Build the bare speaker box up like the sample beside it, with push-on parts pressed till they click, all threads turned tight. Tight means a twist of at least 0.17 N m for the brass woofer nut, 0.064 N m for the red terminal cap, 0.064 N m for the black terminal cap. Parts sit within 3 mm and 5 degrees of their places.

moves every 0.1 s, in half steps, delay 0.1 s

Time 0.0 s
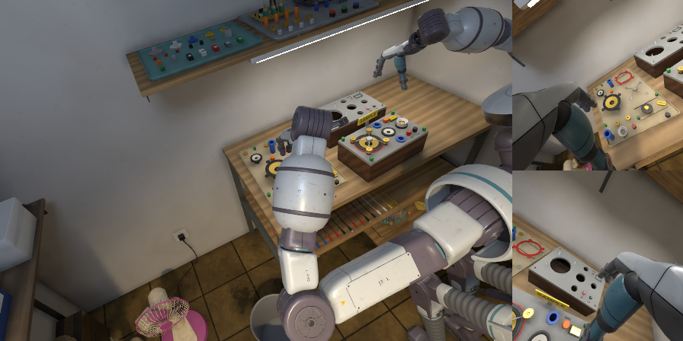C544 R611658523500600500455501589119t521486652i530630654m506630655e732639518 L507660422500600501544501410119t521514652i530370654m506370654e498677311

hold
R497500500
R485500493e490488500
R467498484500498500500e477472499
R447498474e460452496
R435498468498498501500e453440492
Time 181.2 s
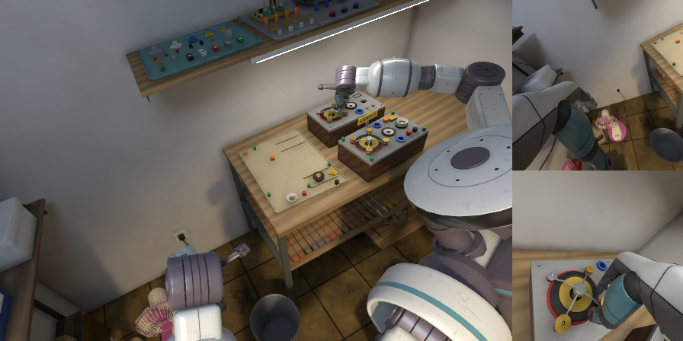C544 R568701541501600500533500594016t521532653i523583655m509554593e670649479 L439661326500600500569500427119t521514652i530370654m506370654e464677216

R560500501
R528500529
R475502540
R438502530
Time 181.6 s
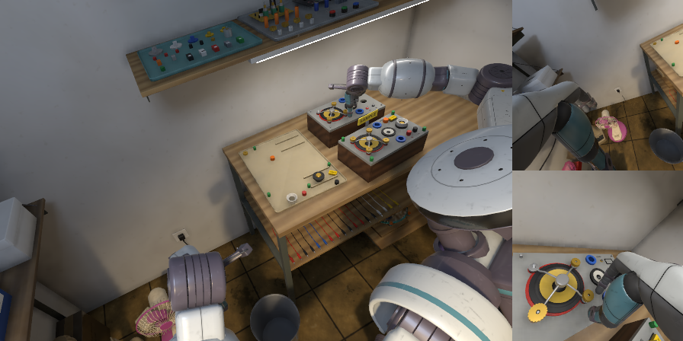C544 R579700540500600500534500594015t521533653i523584655m509554593e679650476 L440660325499600501569501427119t521514652i530370654m506370654e464677216

R442500498
R473498473
R524500461e529500489
R562498470e563510477
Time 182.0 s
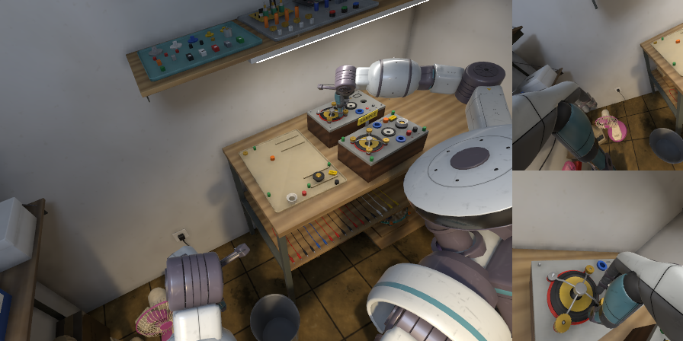C544 R569701541500600500533500594016t521533654i523583655m509554593e670649479 L439661326500600500569500427119t521514652i530370654m506370654e464677216

R559500500e550510481
R528500529
R475500540
R438502530
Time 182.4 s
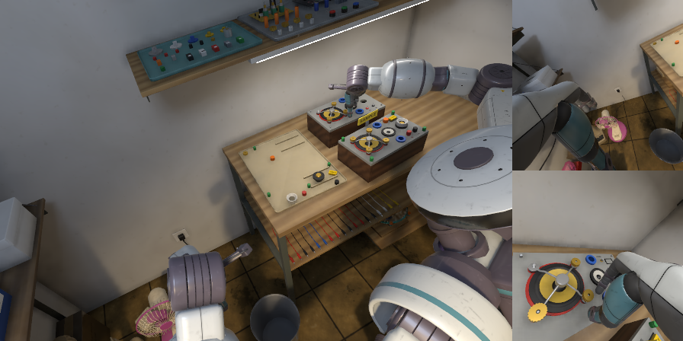C544 R579700540500600500534500594016t521533654i523584655m509554593e679650476 L440660325499600501569501427119t521514652i530370654m506370654e464677216

R440502499
R471500474
R524500461e529498489
R562498470
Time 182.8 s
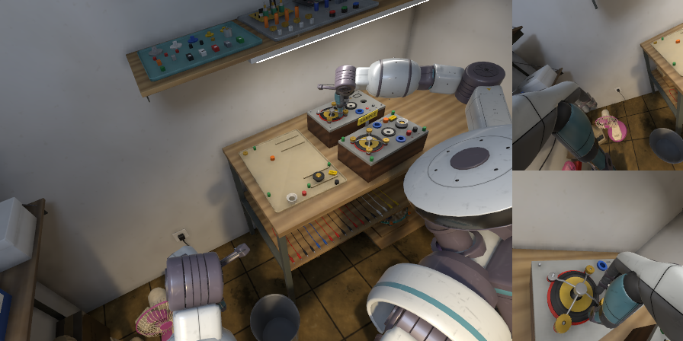C544 R568701541500600500533500594016t521533654i523583655m509554593e670649479 L439661326500600500569500427119t521514652i530370654m506370654e464677216

R559498500
R530500528
R475500540
R436502531
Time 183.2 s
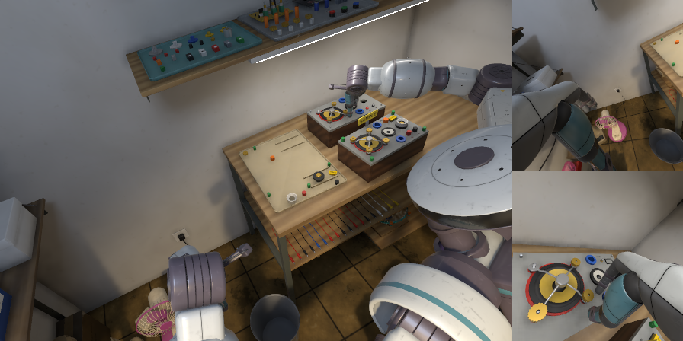C544 R579700540500600500534500594016t521533654i523584655m509554593e679650476 L440660325499600501569501427119t521514652i530370654m506370654e464677216

R440500499
R472500471e483492504
R525500460e531496488
R562498470
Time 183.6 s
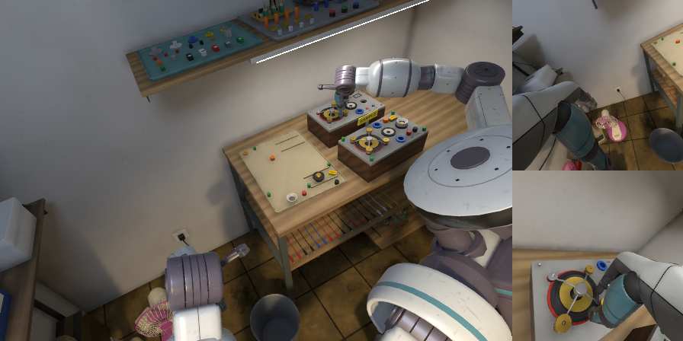C544 R568701541500600500533500594016t521533654i523583655m509554593e670649479 L439661326500600500569500427119t521514652i530370654m506370654e464677216

R560498501
R528500529
R475502540
R438502530
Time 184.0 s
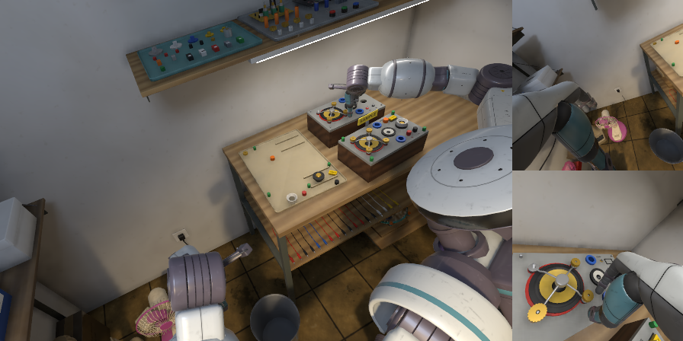C544 R579700540500600500534500594016t521533654i523584655m509554593e679650476 L440660325499600501569501427119t521514652i530370654m506370654e464677216

R442500498
R472500471
R524500461e529498489
R562498470
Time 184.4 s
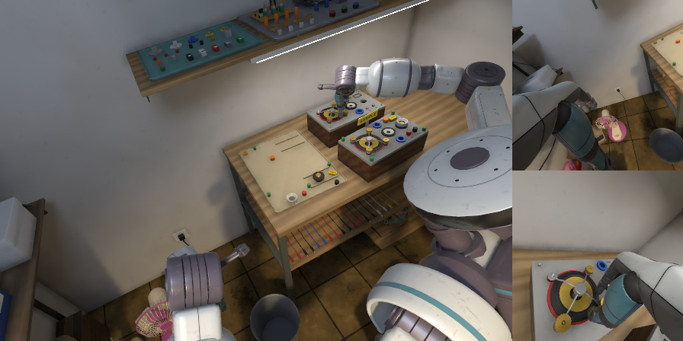C544 R568701541500600500533500594016t521533654i523583655m509554593e670649479 L439661326500600500569500427119t521514652i530370654m506370654e464677216

R560500501
R528502529
R475500540
R438500530
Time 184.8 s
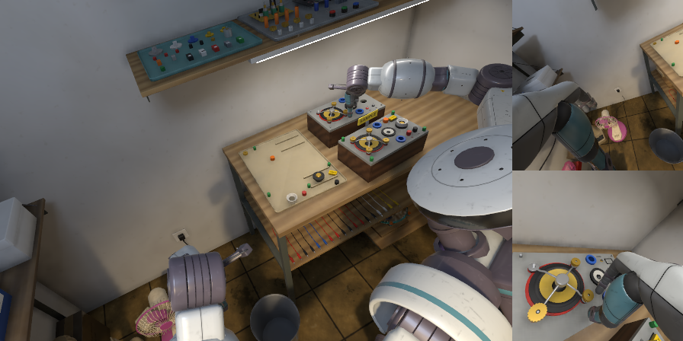C544 R579700540500600500534500594016t521533654i523584655m509554593e679651476 L440660325499600501569501427119t521514652i530370654m506370654e464677216

R443500499e448486517
R472500471e483490504
R524498461e529500489
R562498470
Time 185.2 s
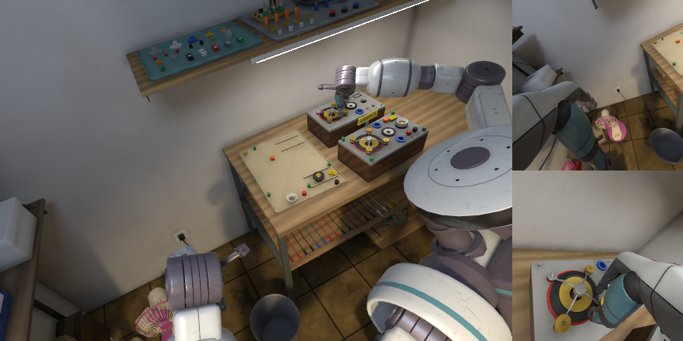C544 R568701541501600500533500594016t521533654i523583655m509554593e670648479 L439661326500600500569500427119t521514652i530370654m506370654e464677216

R560500501
R534500527
R510502527
hold
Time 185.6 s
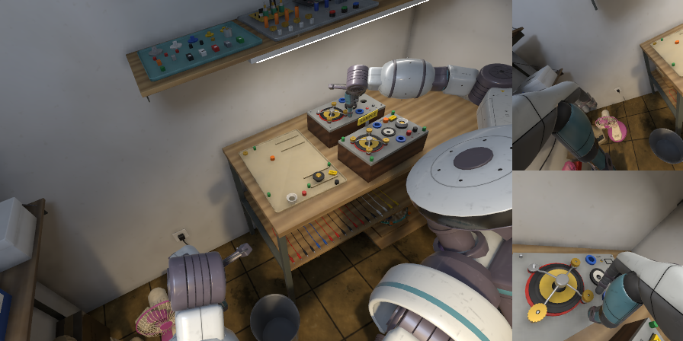C544 R579700540500600500534500594016t521533654i523584655m509554593e679651476 L440660325499600501569501427119t521514652i530370654m506370654e464677216

hold
hold
hold
hold
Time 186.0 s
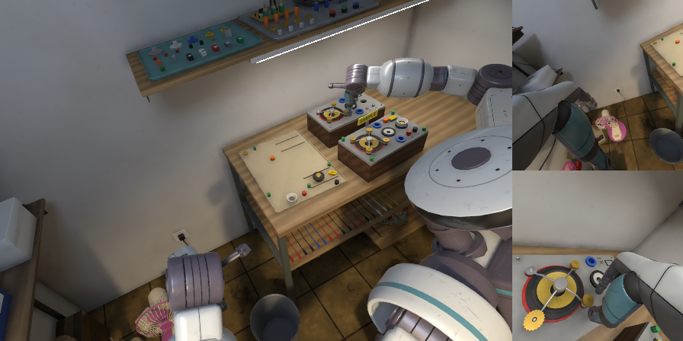C544 R579701541500600500534500594016t521533654i523583655m509554593e679651476 L440660325500600501569501427119t521514652i530370654m506370654e464677216

R465500513
R435500519
R438500500e450480516
R470500472e483490504
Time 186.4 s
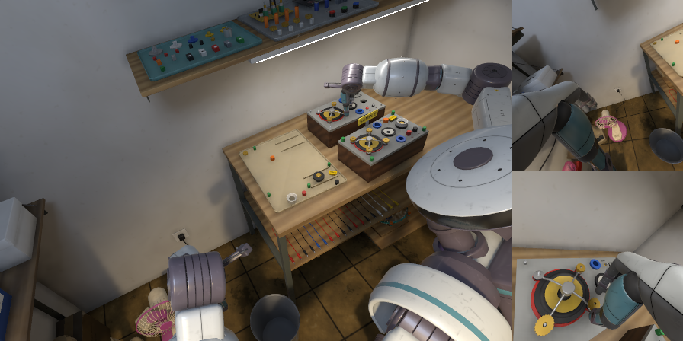C544 R573700543500600500533500594019t518529654i523583655m509554593e673650478 L440660325499600501569501427119t521514652i530370654m506370654e464677216

R524498461e533504488
R562500470e561512479
R560500501
R530500528
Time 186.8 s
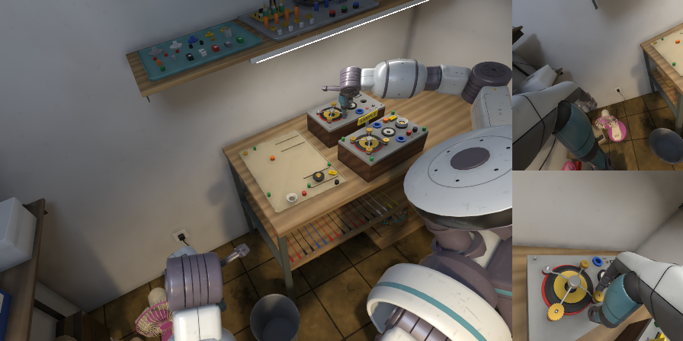C544 R574700538500600501534499594017t521533654i523587655m509554593e676649477 L440660326500600501569501427119t521514652i530370654m506370654e464677216

R476502539
R436502531
R441500500
R473498473
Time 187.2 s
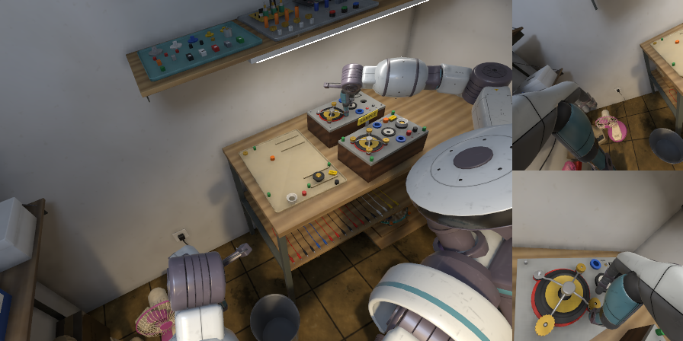C544 R573701543500600500533500594019t519529654i523583655m509554593e673649478 L440660326499600501569501427119t521514652i530370654m506370654e464677216

R525500460e533504488
R561498469e563510477
R557500501e550510481
R528500529e517500493
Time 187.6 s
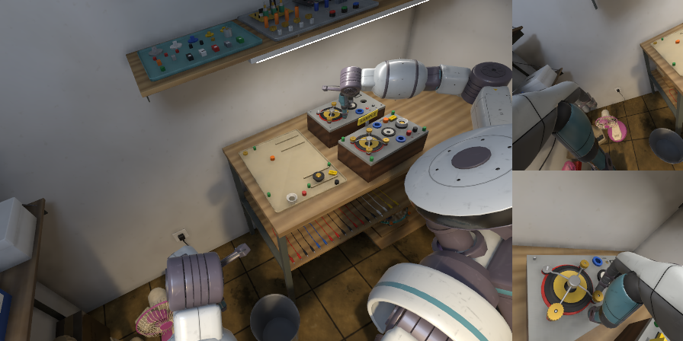C544 R575700538500600501534499594017t521533654i523587655m509554593e676650477 L440661326500600501569501427119t521514652i530370654m506370654e464677216

R475500540
R438500530
R443502499
R473502473
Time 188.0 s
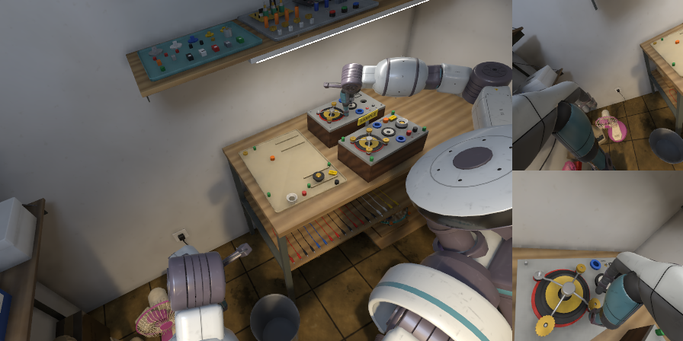C544 R573700543500600500533500594019t519529654i523583655m509554593e673649478 L440660325499600501569501427119t521514652i530370654m506370654e464677216

R524498461
R561498469
R559500500
R528500529e517500493
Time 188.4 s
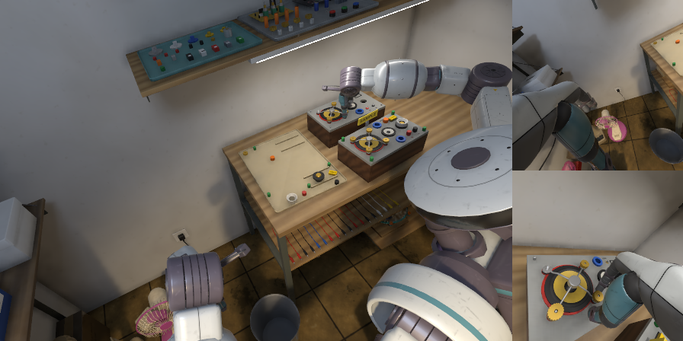C544 R575700538500600501534499594017t521533654i523587655m509554593e676650477 L440661326500600501569501427119t521514652i530370654m506370654e464677216

R475500540e467484512
R438500530
R443502499
R473502473
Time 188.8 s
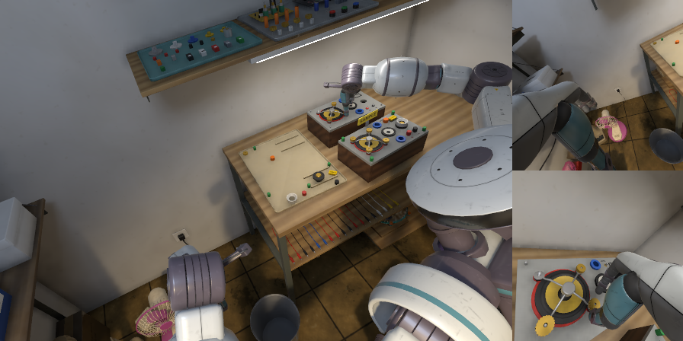C544 R573700543500600500533500594019t519529654i523583655m509554593e673649478 L440660325499600501569501427119t521514652i530370654m506370654e464677216

R524500461
R561498469
R559500500
R528500529e517500493
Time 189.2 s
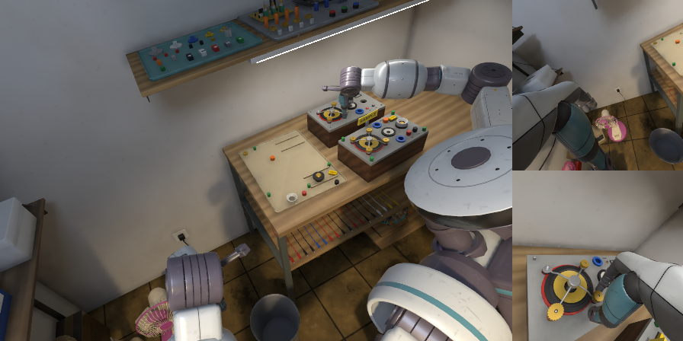C544 R575700538500600501534499594017t521533654i523587655m509554593e676650477 L440661326500600501569501427119t521514652i530370654m506370654e464677216

R475500540e467484512
R436500531
R443502499
R473502473
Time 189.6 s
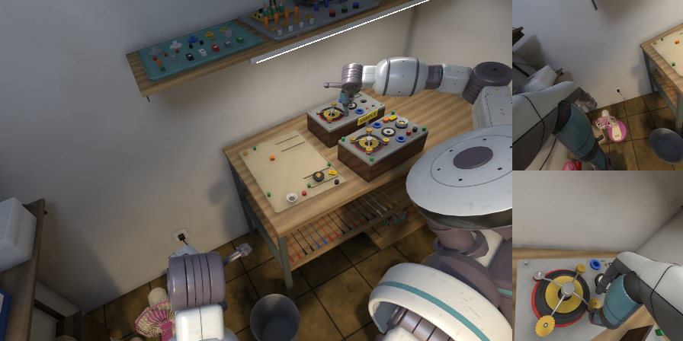C544 R572700543500600500533500594019t518529654i523583655m509554593e673649478 L440660325499600501569501427119t521514652i530370654m506370654e464677216

R524500461
R561498469
R559500500
R528500529e517500493
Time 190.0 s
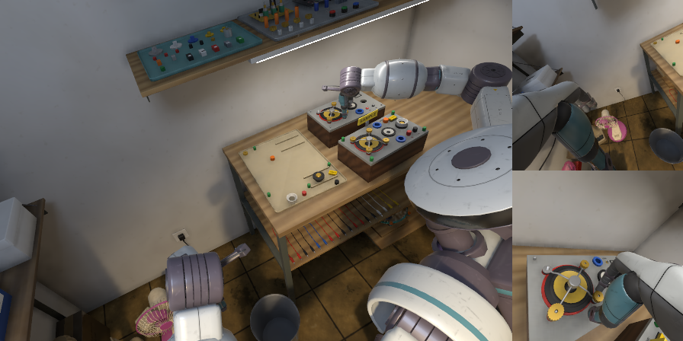C544 R575700538500600501534499594017t521533654i523587655m509554593e676650477 L440661326500600501569501427119t521514652i530370654m506370654e464677216

R475500540e467486512
R438500530e439482521
R443500499e453490517
R473500473e482494506
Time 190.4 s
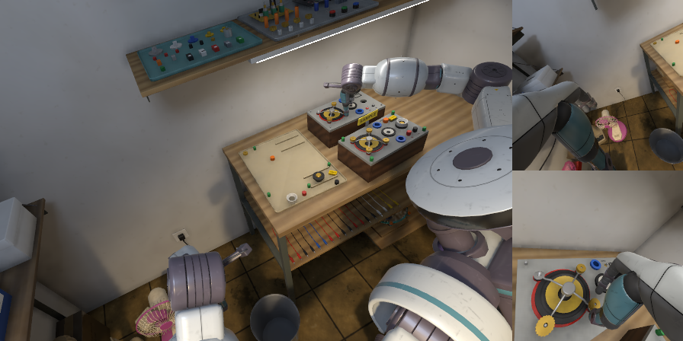C544 R573700543500600500533500594019t518529654i523583655m509554593e673649478 L440660325499600501569501427119t521514652i530370654m506370654e464677216

R524500461e533504488
R557498469
R538500498
R497502520
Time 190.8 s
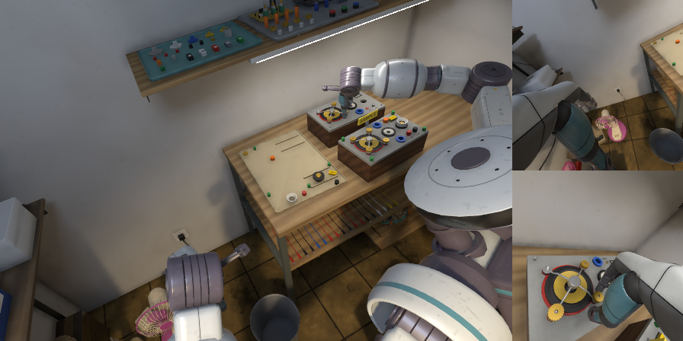C544 R574700538500600501534499594017t521533654i523587655m509554593e676649477 L440661326500600501569501427119t521514652i530370654m506370654e464677216

R479502522
hold
hold
hold
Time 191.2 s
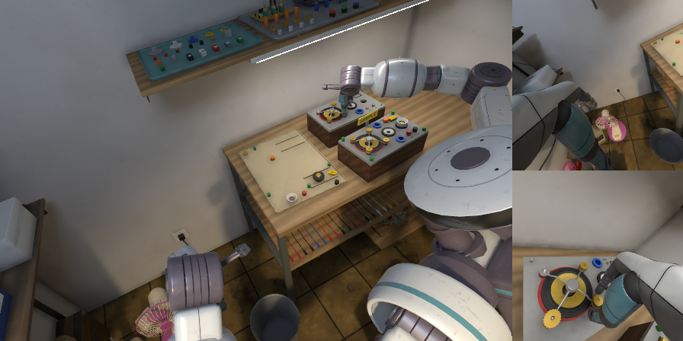C544 R573701541500600500534500594016t521533654i523583655m509554593e674649478 L439661326500600500569501427119t521514652i530370654m506370654e464677216

hold
R498500501
R497500502
R497500502
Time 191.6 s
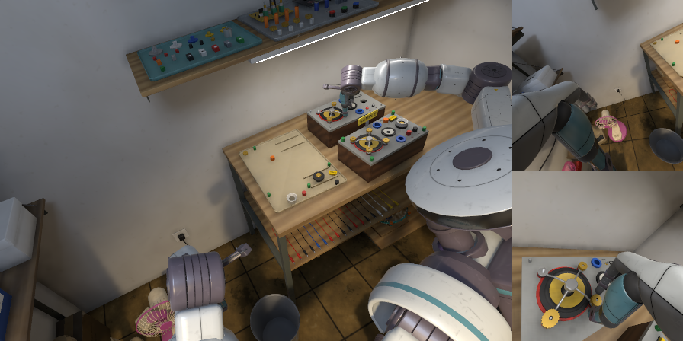C544 R574700541500600500534500594016t521533654i523583655m509554593e674649478 L440660326500600501569501427119t521514652i530370654m506370654e464677216

hold
hold
hold
R500490500
R500480500
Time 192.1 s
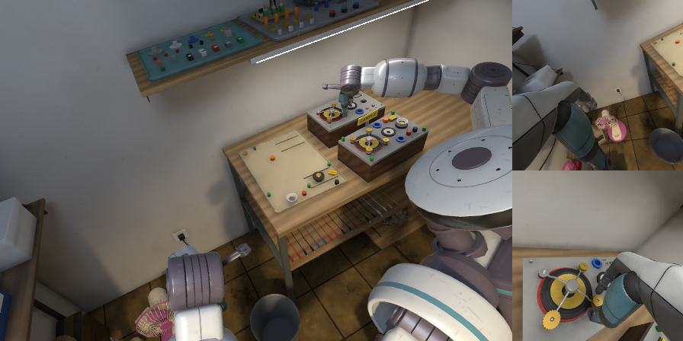C544 R573700541500600500534500594016t521533654i523583655m509554593e674649478 L440660326500600501569501427119t521514652i530370654m506370654e464677216

R500468500
R499462498t500499500i500501500
R485458496500498500500e488478501
R465460496500494500500
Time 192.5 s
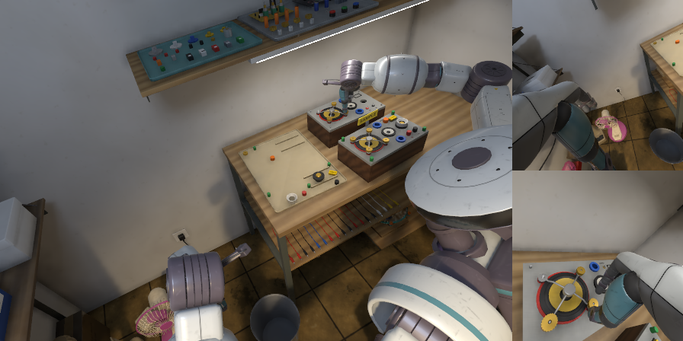C544 R573694541500600500534500594016t521533654i523584655m509554593e674648478 L440660326500600501569501427119t521514652i530370654m506370654e464677216

R433470492500490500500
R407486488499486498500
R392498486500484500500e418482519
R392504486500486500500e420482515
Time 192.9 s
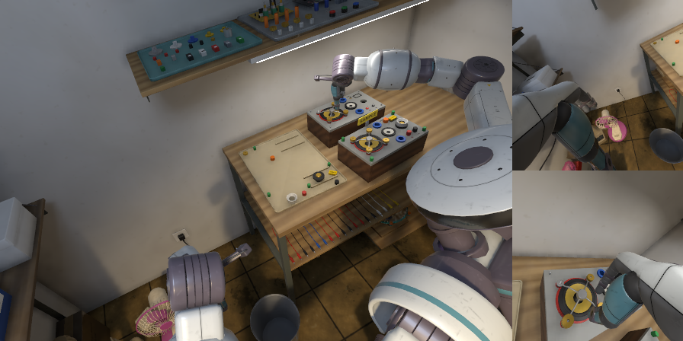C544 R560688539500600500527500596017t521532654i523584655m509554593e664643480 L440660325499600500569501427119t521514652i530370654m506370654e464677216

R394510485500484500500e419488514
R394512482501484502500e419490511
R395518484501484502500e420492508
R394520485501484502500
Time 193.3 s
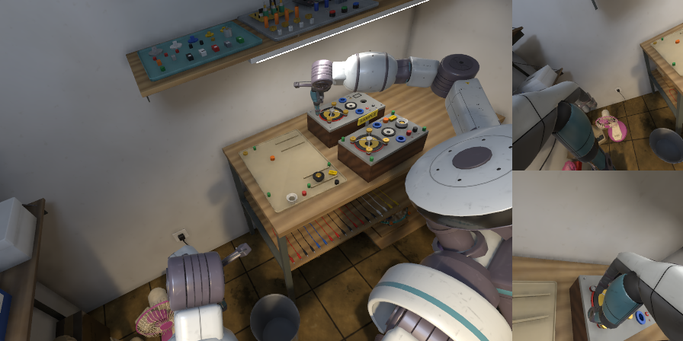C544 R537690536501600499516501599017t521532654i523584655m509554593e646640483 L440660326499600500569501427119t521514652i530370654m506370654e464677216

R394520485501484502500
R396524486501486502500
R396524486501486502500e417504498
R396526486501484502500e415502495
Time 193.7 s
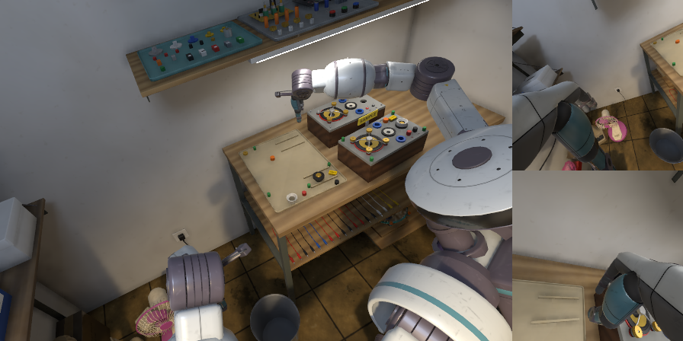C544 R515694532501600500505500600017t521532654i523584655m509554593e628641484 L440660326499600500569501427119t521514652i530370654m506370654e464677216

R396526486501484502500e414510493
R396528486501484502500e414514490
R397530487501484502500e415514487
R397530487501486502500
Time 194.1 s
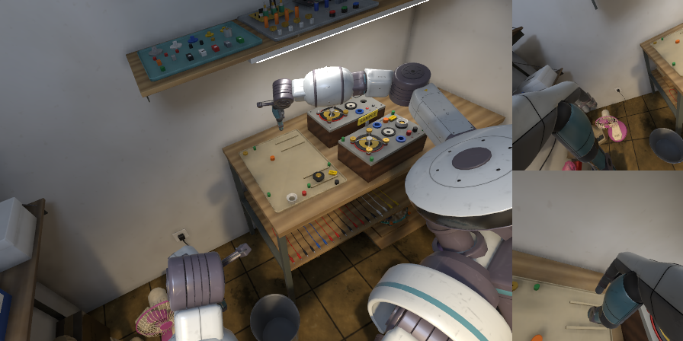C544 R493700529501600499493501600017t521532654i523584655m509554593e609642482 L440660325499600500569501427119t521514652i530370654m506370654e464677216

R399534486501486502500
R397534487501484502500
R400538488501484502500e413524471
R402542487501486502500e410528466
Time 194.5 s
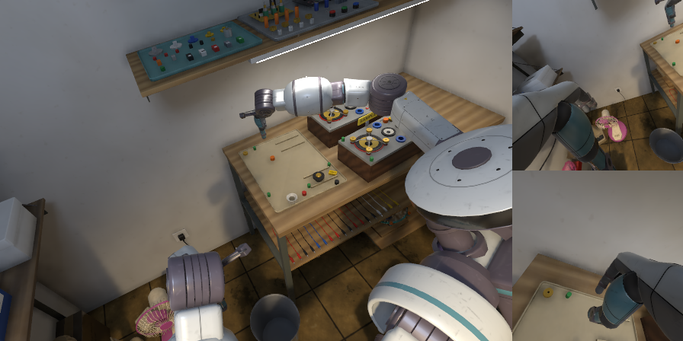C544 R471707526501600499482501598017t521532654i523584655m509554593e590647477 L440660326499600500569501427119t521514652i530370654m506370654e464677216

R405546487501486502500e412532462
R416550489501488502500
R447552494
R479546498502496503500
